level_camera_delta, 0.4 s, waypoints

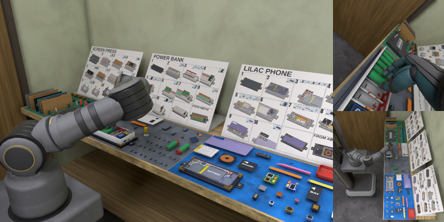R -231 447 976, 1 100 0, -73 1 68, 17, tips 12 23 105, 17 53 106, 4 54 105. Base. Camera 494, -1 37 93, 100 2 0

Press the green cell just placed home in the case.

R507495519486585495524t500489500i500514499m500512500 B500500500
